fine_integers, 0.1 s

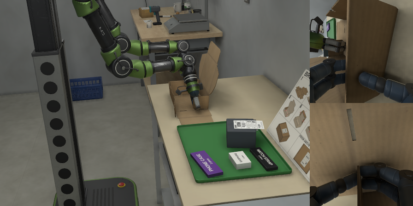R 566 -137 821, 19 2 -98, 6 100 3, 0, tips 0 -9 126, 12 5 127, -12 5 128. L 558 93 868, -2 -86 -50, 2 50 -86, 12, tips 0 5 119, 12 -24 133, -12 -24 133. Base. Camera 210 -1882 1589, 8 92 -38, 99 -11 -5
56586,-13706,82111,881,29468,334,0,0,-945,12595,1152,453,12676,-1152,506,12811,55770,9347,86797,-399,-27165,15607,1204,0,537,11927,1151,-2376,13303,-1151,-2379,13287,0,0,0

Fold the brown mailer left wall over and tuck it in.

56396,-13757,80804,865,29556,293,4,0,143,12055,1151,-397,12401,-1152,-362,12399,55684,9017,85649,-340,-27045,15658,20,0,822,12496,1152,-859,12655,-1152,-916,12675,2,6,4
